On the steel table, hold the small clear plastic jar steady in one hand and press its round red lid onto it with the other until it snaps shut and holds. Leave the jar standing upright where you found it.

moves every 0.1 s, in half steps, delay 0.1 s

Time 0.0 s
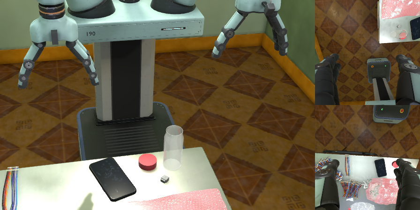C535 R442650496500600500598500521152t500408677i515590678m485590678e416551576 L567632513500600500402500479152t500592677i515409678m485409678e562552601

hold
R508504498498496496500t500504500i500497500m500497500 L495508503496502500500t500496500i500504500m500504500
R519510498495492494500t500507500i500493500m500493500 L486522504487504500500t500493500i500508500m500508500
R530516497491488491500t500510500i500490500m500490500 L479534508479506501500t500490500i500510500m500510500
R538520495490484487500t500510500i500489500m500489500 L474542510472508502500t500489500i500510500m500510500e528464553
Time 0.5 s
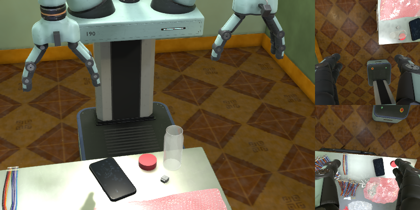C535 R445651495503600498597498525149t500414677i515585679m485585679e416551576 L565636513500600494402499481149t500587677i515415678m485415678e563550603

R540524492489482485500t500509500i500489500m500489500 L472546511470508501500t500490500i500510500m500510500
R543526493488480484500t500508500i500489500m500489500 L468548511468508502500t500492500i500511500m500511500
R543526493486480485500t500506499i500490499m500490499 L468548511468508502500t500494500i500511500m500511500
R541526494486480485500t500506499i500490499m500490499 L467548509468508502500t500495500i500511500m500511500
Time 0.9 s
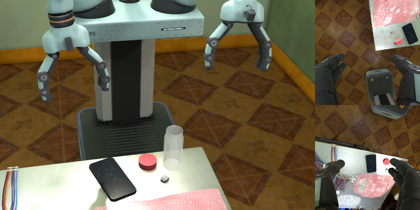C535 R454656494514599491592491538124t500425677i515571679m485571679e413552575 L559645514498596473401495487124t500575677i515428678m485428678e567543613

R543526493488482484500t500506500i500489500m500489500 L469548508468510502500t500494500i500511500m500511500
R540526492489482485500t500507500i500489500m500489500 L470548507470510501500t500493500i500510500m500510500
R537526494489482485500t500508500i500494500m500494500 L472544507471508500500t500492500i500504500m500504500
R535524494490484487500t500509500i500495500m500495500 L471542505472506502500t500492500i500504500m500504500
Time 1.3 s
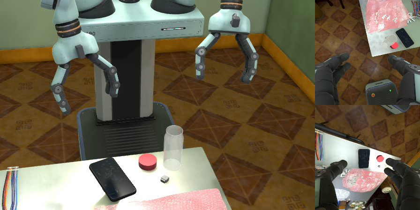C535 R463662492525596486585485551104t500432677i515559678m485559678e410555573 L552655515495588453400492495104t500568677i515441678m485441678e567540618

R531524494490486487500t500509500i500496500m500496500 L471542505474508501500t500492500
R532524494490484487500t500509500 L473540504474508501500t500501500i500503500m500503500
R530524493490484487500t500499500i500496500m500496500 L472538502474508501500i500500499m500500499e432508468
R531524494491486486500t500498500i500499500m500499500 L473536499474508501500t500500499i500501500m500501500e447518463
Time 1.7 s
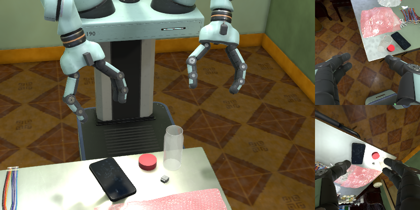C535 R470667491536592482576482562089t500443677i515555678m485555678e407559571 L546664516491578438401490502096t500562677i515443678m485443678e555539615

R534526493490484487500t500499500 L475540499472506502500e463530455
R537530494489482485500t500501500i500499500m500499500 L471544500470508501500t500492500i500505500m500505500e481540447
R537532494489482485500t500507500i500495500m500495500 L469548499469508499500t500497500i500500501m500500501e501554437
R537534494489482485500t500503500i500500501m500500501 L467550496469508499500t500498500i500499500m500499500e520566431
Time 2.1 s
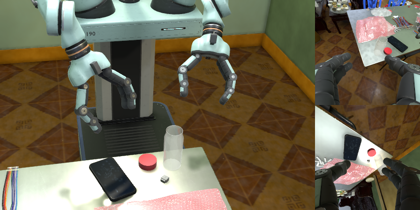C535 R478672489546586481567480572090t500441677i515553678m485553678e403566566 L540672516487564424401491509091t500559677i515445678m485445678e548545605

R539536493488480484500t500503500i500499500m500499500 L466550494468510502500e535582428
R536540492487480482500i500502500m500502500 L465552492466510503500e549598426
R536544492487480482500 L464554489464510504500e560616425
R536546492485478483500 L465554481461510503500e554632428
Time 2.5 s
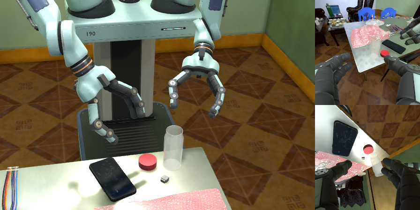C535 R486680488558579481553480582085t500445677i515552678m485552678e397579561 L533683514482545413402494517092t500558676i515443678m485443678e553561591

R536550492485478483500i500501500m500501500 L465556477461512503500e550642437
R530548493487480482500 L467550473463512502500e539632451
R524542495489482485500 L476540472468510502500e528616465
R514532498492488488500 L484528476477508502500
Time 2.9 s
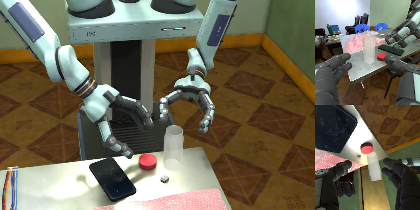C535 R493690486570570484537483591086t500445677i515553678m485553678e392598556 L526693509475522406403498525092t500558676i515443678m485443678e563588578

R510522498494492492500 L490518483484506503500
L495508489
hold
R501500502
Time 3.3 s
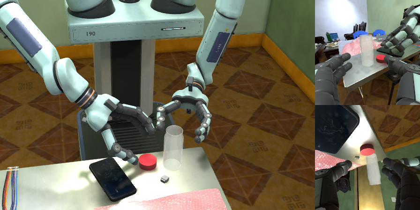C535 R495694486574566486532485594086t500445677i515553678m485553678e390609555 L524696506472512405404500528092t500558676i515443678m485443678e565601575

L501498502499500498500
L500500500
hold
R506504499t500503500i500497500m500497500
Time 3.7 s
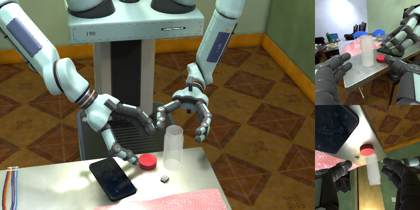C535 R495694486574566486532485594086t500445677i515553678m485553678e390609555 L524696506472512405404500528092t500558676i515443678m485443678e565601575

R519516498t500507500i500493500m500493500
R527532496t500510500i500490500m500490500
R522544496t500511500i500489500m500489500
R513546498t500511500i500488500m500488500
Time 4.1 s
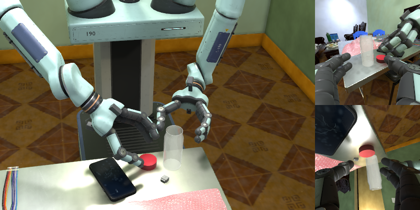C535 R499699485574566486532485594072t500452677i515546678m485546678e392612553 L524696506472512405404500528092t500558676i515443678m485443678e565601575

R504538500t500511500i500488500m500488500
R501528502t500512500i500488500m500488500
R500518500t500512500i500488500m500488500
R500512500t500504499i500497499m500497499
